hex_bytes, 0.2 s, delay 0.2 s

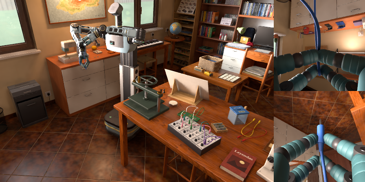R -485 675 1763, 21 76 -61, 97 -11 19, 5, tips 19 -8 131, 19 13 131, -19 5 130, -19 -5 130. L -462 441 1668, -85 50 -17, 19 0 -98, 0, tips 19 4 109, 19 -7 109, -19 -6 129, -19 7 129. Base. Camera 1730, 0 47 88, 100 0 0

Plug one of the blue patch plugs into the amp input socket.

7FE7E880D800800800FFF8008008008008008008008008008008008007FD80D81F800800800FFF8008008008008008008008008008008008009E07617FE
